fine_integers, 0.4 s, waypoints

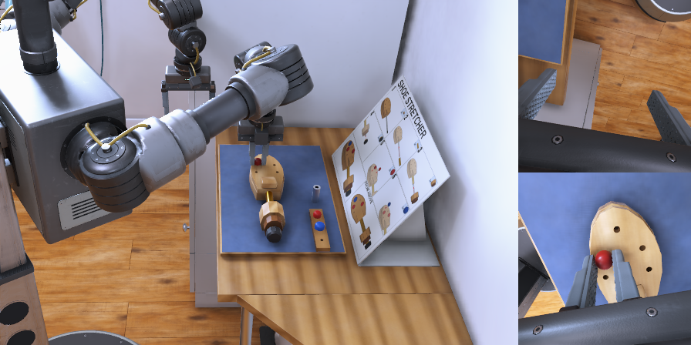R 551 -28 69, 0 0 -100, 85 -52 0, 19. L 459 159 144, 2 0 -100, -85 52 -2, 104. Base. Camera -272 -1082 1057, 49 62 -61, 81 -58 6
55143,-2763,6928,-27367,-15378,-89,1880,45884,15910,14373,-15271,27290,-205,10443,0,0,0

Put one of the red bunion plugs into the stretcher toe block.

55120,-2866,6411,-27428,-15384,-37,14,45826,15833,14289,-15305,27256,-173,10443,-4,0,-1
